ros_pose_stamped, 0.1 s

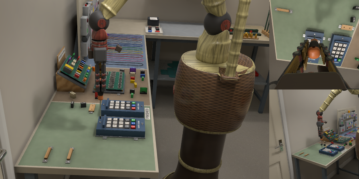R 538 307 234, -2 1 -100, 29 -96 -2, 31. Base. Camera 284 1449 797, 8 -89 -44, -99 -11 5
pose: {position: {x: 0.5381, y: 0.3067, z: 0.2341}, orientation: {x: -0.989, y: -0.148, z: 0.008, w: 0.008}}
gripper: {position: 0.0313}
base: {forward: 0.0000, left: 0.0000, turn_left: 0.000}

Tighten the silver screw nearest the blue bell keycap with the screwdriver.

pose: {position: {x: 0.5151, y: 0.3044, z: 0.2502}, orientation: {x: -0.950, y: -0.313, z: 0.010, w: 0.006}}
gripper: {position: 0.0218}
base: {forward: 0.0000, left: -0.0001, turn_left: 0.000}
